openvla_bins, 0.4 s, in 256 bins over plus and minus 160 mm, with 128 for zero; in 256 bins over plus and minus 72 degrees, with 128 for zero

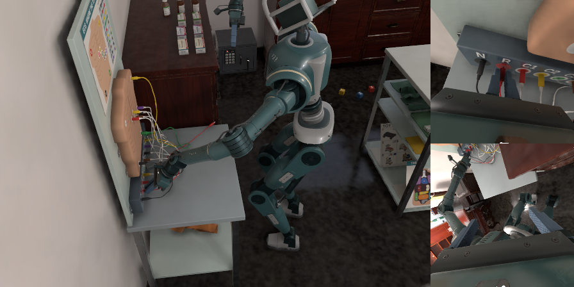R 81 -453 1740, -6 99 11, 5 -11 99, 110. L -278 188 1611, -66 60 46, -10 -67 73, 11. Base. Camera 2028, -4 -73 -68

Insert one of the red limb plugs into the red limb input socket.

128 128 128 128 128 128 255 121 128 128 128 128 128 0 128 128 128
